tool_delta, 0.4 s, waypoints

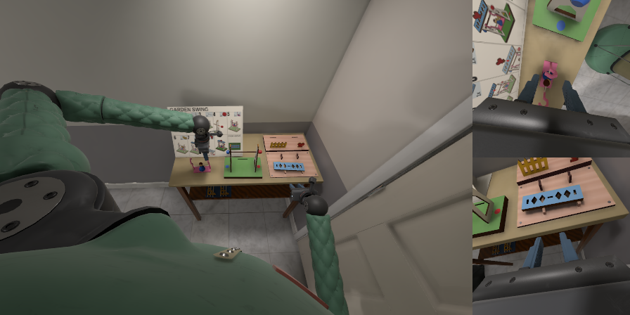R 316 757 395, -3 64 77, 100 0 3, 33. L -163 679 549, 0 100 -1, 7 -1 -100, 48. Base. Head 23 52. Camera 818, 0 79 61, 100 0 0

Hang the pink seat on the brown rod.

R500500500 L500499541501500500500 B500500500 E499500
